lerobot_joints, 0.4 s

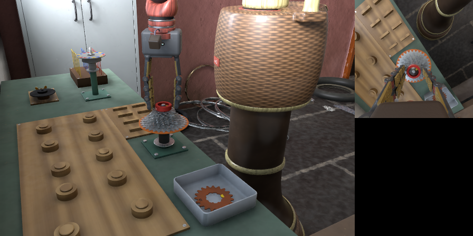R joints -39 27 40 88 0 26 146, 452 346 135, 0 -1 -100, -96 28 0, 54. Torso joints 393. Camera 554 1088 421, -17 -90 -41, -98 18 0
{"j1.pos": -39.4, "j2.pos": 26.8, "j3.pos": 39.8, "j4.pos": 87.5, "j5.pos": -0.3, "j6.pos": 25.9, "j7.pos": 146.0, "grip.pos": 41, "t1.pos": 393.3}

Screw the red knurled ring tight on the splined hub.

{"j1.pos": -39.3, "j2.pos": 26.6, "j3.pos": 39.9, "j4.pos": 87.7, "j5.pos": 0.0, "j6.pos": 25.6, "j7.pos": 89.7, "grip.pos": 41, "t1.pos": 393.3}
